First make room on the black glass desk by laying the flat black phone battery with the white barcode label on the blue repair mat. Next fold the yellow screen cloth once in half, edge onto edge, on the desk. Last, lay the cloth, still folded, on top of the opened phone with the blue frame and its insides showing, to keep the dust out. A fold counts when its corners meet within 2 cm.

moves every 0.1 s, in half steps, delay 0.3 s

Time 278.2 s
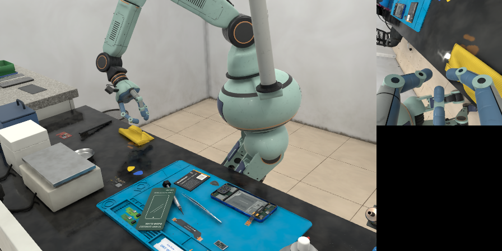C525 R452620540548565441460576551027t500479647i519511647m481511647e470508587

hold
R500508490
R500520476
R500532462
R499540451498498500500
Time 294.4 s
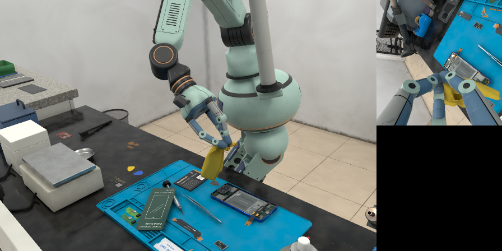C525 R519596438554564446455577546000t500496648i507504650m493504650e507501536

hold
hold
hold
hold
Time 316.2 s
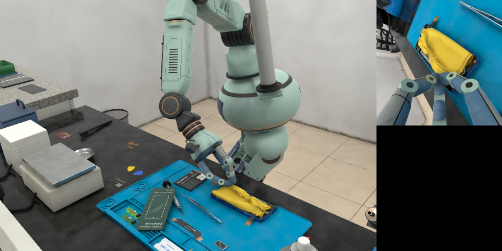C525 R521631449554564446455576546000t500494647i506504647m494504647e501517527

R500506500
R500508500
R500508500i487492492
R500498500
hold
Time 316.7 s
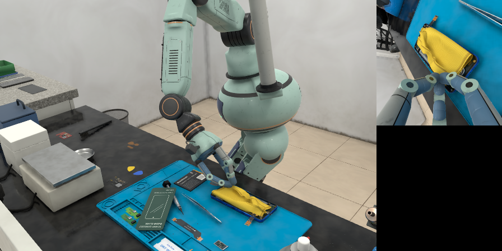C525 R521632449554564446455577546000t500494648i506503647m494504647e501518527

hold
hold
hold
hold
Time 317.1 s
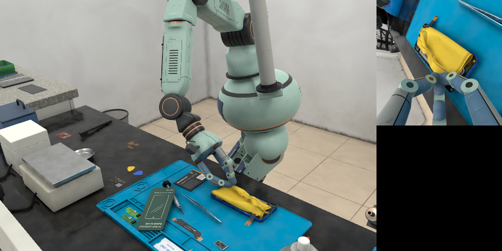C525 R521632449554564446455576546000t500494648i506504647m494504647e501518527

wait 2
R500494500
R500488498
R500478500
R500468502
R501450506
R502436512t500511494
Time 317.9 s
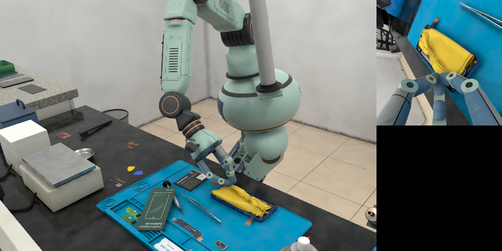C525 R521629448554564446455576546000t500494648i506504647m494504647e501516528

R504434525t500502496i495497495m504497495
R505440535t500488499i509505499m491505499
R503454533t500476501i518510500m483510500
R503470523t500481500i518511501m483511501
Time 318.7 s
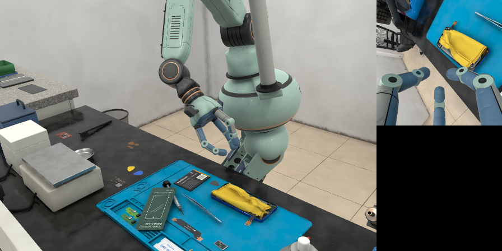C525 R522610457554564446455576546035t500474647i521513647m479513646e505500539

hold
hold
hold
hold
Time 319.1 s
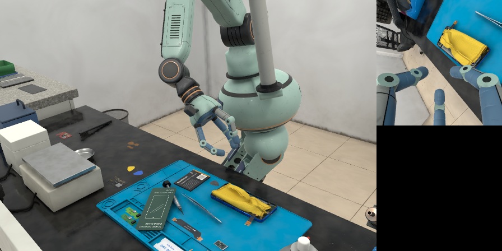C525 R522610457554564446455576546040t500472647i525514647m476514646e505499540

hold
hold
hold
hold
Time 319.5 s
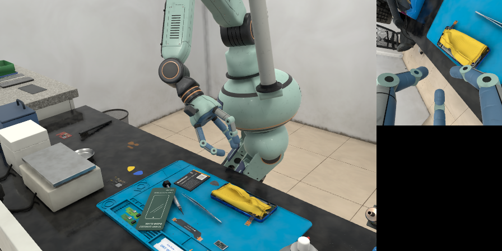C525 R522610457554564446455576546040t500472647i525514647m476514646e505499540

done
